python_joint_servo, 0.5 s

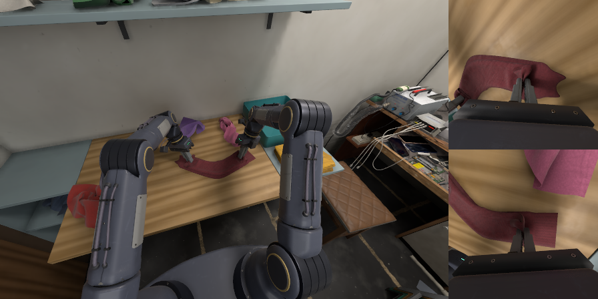R joints 1 44 -16 75 9 67 146, 536 -251 806, -11 31 -94, 29 -90 -33, 4. L joints -25 67 -24 50 21 79 149, 583 -1 805, -22 -26 -94, 59 73 -34, 6. Torso joints 409. Base. Camera 51 -23 1422, 65 -19 -73, -28 -96 0
right.servo_j([0.015, 0.771, -0.283, 1.318, 0.155, 1.175, 2.548])
right.gripper.move(0.004)
left.servo_j([-0.432, 1.176, -0.419, 0.878, 0.363, 1.380, 2.597])
left.gripper.move(0.006)
torso.move(0.409)
base.move(0.000, 0.000, 0.000)

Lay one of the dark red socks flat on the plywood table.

right.servo_j([-0.007, 0.764, -0.297, 1.332, 0.137, 1.154, 2.564])
right.gripper.move(0.019)
left.servo_j([-0.452, 1.166, -0.432, 0.898, 0.350, 1.358, 2.604])
left.gripper.move(0.009)
